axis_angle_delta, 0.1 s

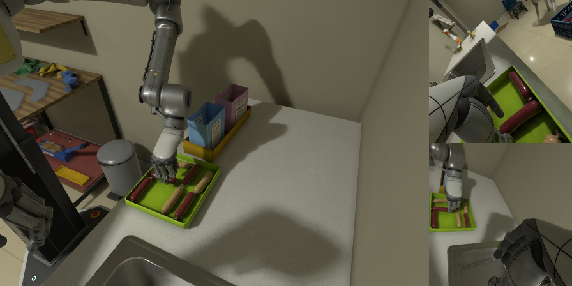R 580 -239 271, 0 0 -100, 70 71 0, 31, tips 15 27 134, 25 74 136, 6 74 135, -11 75 132. L 575 124 36, 12 1 -99, -6 100 0, 17, tips 15 -27 135, 17 -74 136, 7 -47 80, -11 -44 71. Base. Camera 929 -298 607, -33 69 -64, 91 42 -1

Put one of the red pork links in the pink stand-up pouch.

right position: 0.0 0.0 0.0; thumb: 0.0 0.0 0.0; index: 0.0 0.0 0.0; middle: 0.0 0.0 0.0; ring: 0.0 0.0 0.0
left position: 0.0 0.0 -0.9; rotation: 0.07 -1.00 0.00 0.2; gripper: 1.7; thumb: 0.0 0.0 0.0; index: 0.0 0.0 0.0; middle: -0.1 0.0 0.0; ring: 0.0 0.0 0.0
base: 0.0 0.0 0.0
